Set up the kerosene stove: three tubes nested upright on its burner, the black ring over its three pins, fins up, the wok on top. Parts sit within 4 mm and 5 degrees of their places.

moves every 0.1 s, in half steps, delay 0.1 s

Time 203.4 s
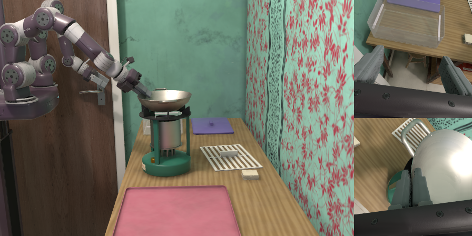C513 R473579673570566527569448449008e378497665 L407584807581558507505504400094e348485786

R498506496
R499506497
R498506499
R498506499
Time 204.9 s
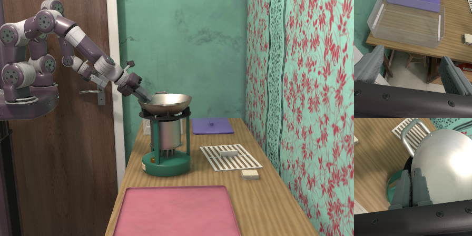C513 R473582672570566527569448449008e379500665 L407584807581558507505504400094e348485786

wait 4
R498498499
hold
R498500499
hold
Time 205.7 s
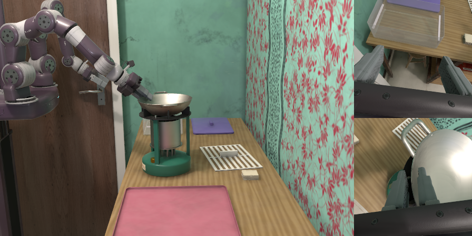C513 R473582672570566527569448450020e380500665 L407584807581558507505504400094e348485786

hold
R491484503
R483468510
R480460515
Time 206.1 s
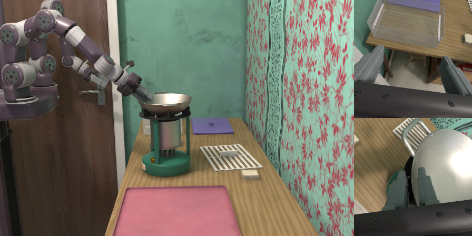C513 R473581672570566527569448450020e379499665 L407584807581558507505504400094e348485786

R480456515
R478450514
R477444513500500500540
R464444514500500500540
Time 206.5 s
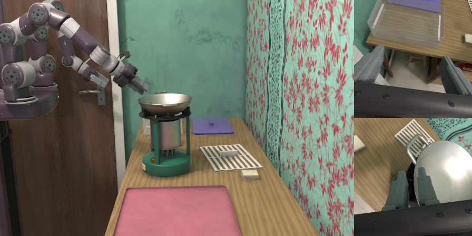C513 R468572676570566527569448450020e372492667 L407584807581558507505504400094e348485786

R449450514500500500540e450454510 Le498500499
R436460512500500500540
R431470514501500503533
R442480511501498503500
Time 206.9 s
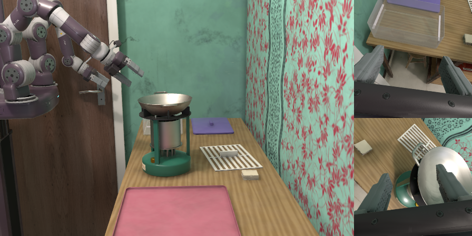C513 R458561678571566527568447450090e360483669 L407584807581558507505504400094e347485786

R461486508
R481494504
hold
R501500498500500500500
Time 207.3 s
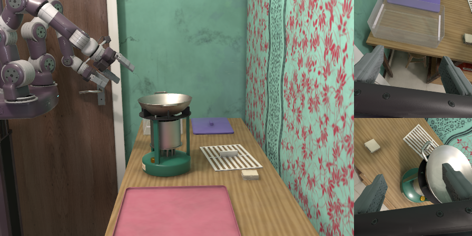C513 R449557680570566527569448450094e351480670 L406584807581558507505504400094e347485786

hold
R498500499
hold
hold
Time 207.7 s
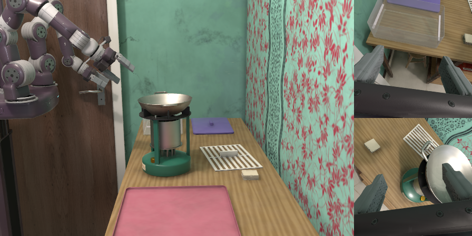C513 R449558680570566527569448450094e352480670 L407584807581558507505504400094e347485786

hold
hold
hold
hold
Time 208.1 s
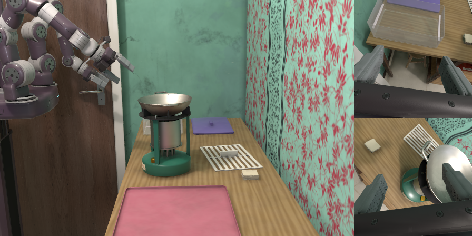C513 R449558680570566527569448450094e352480670 L406584807581558507505504400094e347485786

hold
hold
hold
hold
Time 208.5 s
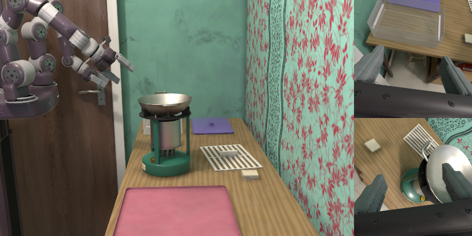C513 R449558680570566527569448450094e352480670 L407584807581558507505504400094e347485786

done
